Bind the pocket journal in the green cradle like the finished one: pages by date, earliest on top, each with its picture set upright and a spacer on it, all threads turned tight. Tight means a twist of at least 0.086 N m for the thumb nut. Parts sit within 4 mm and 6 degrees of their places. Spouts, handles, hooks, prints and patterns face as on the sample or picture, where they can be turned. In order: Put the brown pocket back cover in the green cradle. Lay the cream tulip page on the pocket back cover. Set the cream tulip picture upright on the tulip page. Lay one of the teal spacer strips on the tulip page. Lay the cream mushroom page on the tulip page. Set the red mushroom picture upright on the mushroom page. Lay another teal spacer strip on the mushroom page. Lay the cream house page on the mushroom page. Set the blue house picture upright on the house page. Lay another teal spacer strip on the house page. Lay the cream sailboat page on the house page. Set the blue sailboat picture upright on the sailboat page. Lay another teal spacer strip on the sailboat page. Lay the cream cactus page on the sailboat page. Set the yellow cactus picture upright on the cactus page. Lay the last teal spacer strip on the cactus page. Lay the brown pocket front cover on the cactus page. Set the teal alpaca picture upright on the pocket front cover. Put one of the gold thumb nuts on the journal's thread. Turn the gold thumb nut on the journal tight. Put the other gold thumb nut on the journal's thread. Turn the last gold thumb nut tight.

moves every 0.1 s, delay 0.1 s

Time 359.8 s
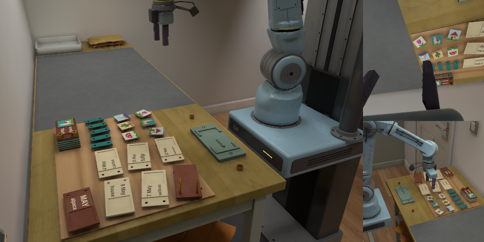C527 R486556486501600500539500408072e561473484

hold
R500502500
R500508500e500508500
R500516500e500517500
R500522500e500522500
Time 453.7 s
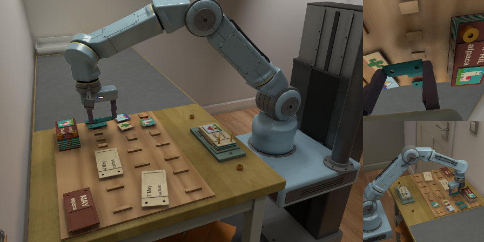C527 R435602450499600500412499453058e511528460

R556490487500502499500
R559497486
R561500485500502500500
R560501485
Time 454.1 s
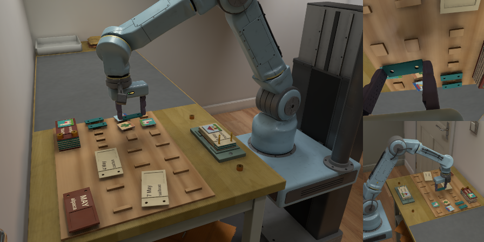C527 R463599444499600500411499455058e535512460

R560501485500502499500
R561501485
R560501486500502499500
R560501485
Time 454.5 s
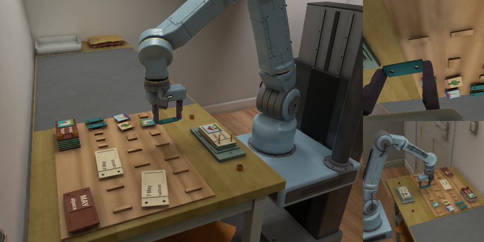C527 R486599439500600500410500457058e549506463

R559501485500501500500
R559502485500502500500
R549501488
R538501491500501499500
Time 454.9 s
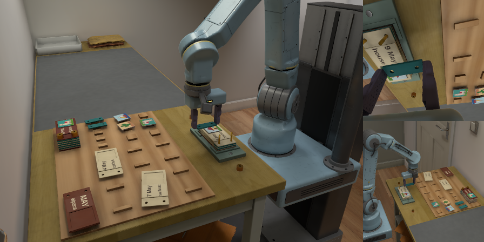C527 R513600432499600500408499460058e566500473

R525501494
R514500496
R507500498
hold
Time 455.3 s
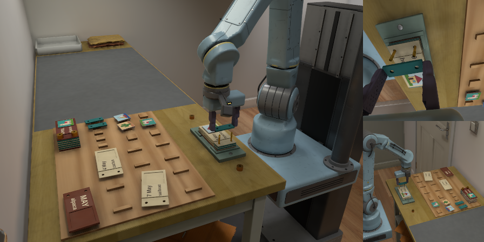C527 R521600431500600500408500460058e569500475

hold
R500500500
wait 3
R500501499
R501502498
R501503498
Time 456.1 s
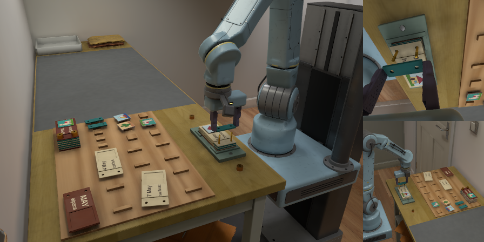C527 R521600430500600500408500460058e569500476

R501503498500501500500
R501503498
R501503497
R501504498
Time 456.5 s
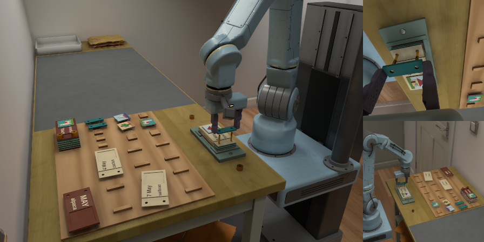C527 R522601429500600500408500461058e569500474

R500504499
R500503500
R500502500
R500502500
